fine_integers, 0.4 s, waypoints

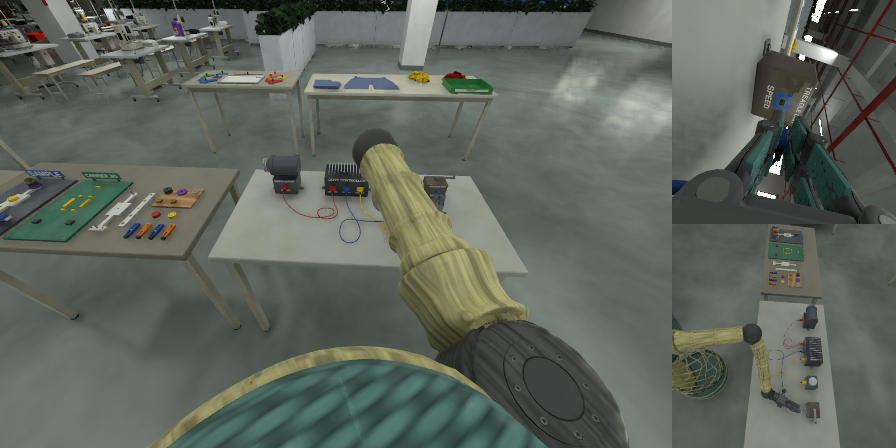R 619 -879 912, 52 -85 -3, 3 -1 100, 13. Base. Head -30 45. Camera 121 -42 1611, 61 -35 -71, -50 -87 0
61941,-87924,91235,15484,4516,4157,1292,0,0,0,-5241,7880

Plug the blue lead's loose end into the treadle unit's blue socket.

64912,-88634,90169,15476,4588,4228,13,17,0,-2,-5222,7889
